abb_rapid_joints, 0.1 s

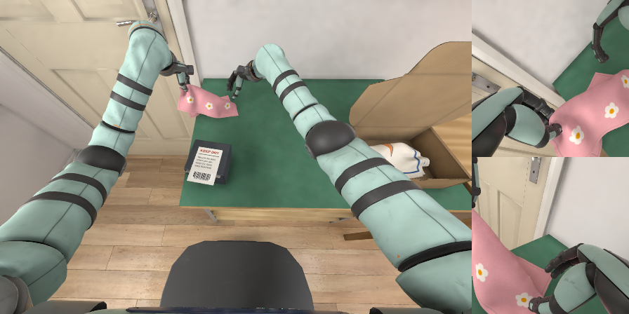R joints 82 10 -16 38 70 -72 31, 716 28 80, -16 43 -89, 95 32 -2, 41, tips 13 12 105, 18 66 106, 3 66 105. L joints 65 29 -14 85 63 -114 65, 670 185 129, 0 0 -100, -100 0 0, 0, tips 14 -37 102, 18 -47 105, 4 -43 105. Torso joints 166. Base. Camera 190 2 482, 50 1 -86, 2 -100 0
T_ROB_R: MoveAbsJ [82.2,9.7,-16.4,37.7,69.9,-71.6,31.0], vmax, fine, tool0;
T_ROB_R: g_MoveTo 41.2;
T_ROB_R: Set_thumb [12.9,12.4,104.6];
T_ROB_R: Set_index [18.0,66.0,105.7];
T_ROB_R: Set_middle [3.3,66.4,105.1];
T_ROB_L: MoveAbsJ [65.3,29.1,-14.5,85.3,62.9,-113.7,64.8], vmax, fine, tool0;
T_ROB_L: g_MoveTo 0.0;
T_ROB_L: Set_thumb [14.1,-36.9,102.1];
T_ROB_L: Set_index [18.2,-47.4,104.8];
T_ROB_L: Set_middle [3.7,-43.3,105.0];
Set_torso [165.7];
Set_base [0.0,0.0,0.0];

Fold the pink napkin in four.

T_ROB_R: MoveAbsJ [85.8,6.6,-14.2,24.5,72.4,-63.3,18.6], vmax, fine, tool0;
T_ROB_R: g_MoveTo 41.7;
T_ROB_R: Set_thumb [13.1,12.6,104.7];
T_ROB_R: Set_index [18.0,66.1,105.6];
T_ROB_R: Set_middle [3.5,66.7,105.4];
T_ROB_L: MoveAbsJ [65.2,29.2,-14.4,85.3,62.9,-113.7,64.8], vmax, fine, tool0;
T_ROB_L: Set_thumb [14.4,-45.1,99.3];
T_ROB_L: Set_index [17.2,-38.2,101.0];
T_ROB_L: Set_middle [4.1,-38.5,102.8];
Set_base [0.0,0.1,0.0];
